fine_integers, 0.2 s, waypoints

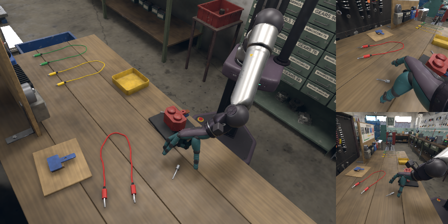R 759 -48 51, 53 1 -85, -1 -100 -1, 96, tips 15 -12 123, 23 104 125, 6 107 126, -10 41 66, -22 40 59. Base. Camera 1225 79 741, -65 -27 -71, -47 88 9
75947,-4781,5112,-30075,161,-8683,9600,1537,-1236,12291,2319,10352,12504,634,10650,12552,-1021,4057,6630,-2180,3950,5949,0,0,0

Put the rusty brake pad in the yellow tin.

75838,-4779,5328,-30074,162,-8682,9600,1536,-1038,12390,2420,10255,12503,634,10558,12550,-1021,4057,6634,-2171,3959,5930,0,0,0
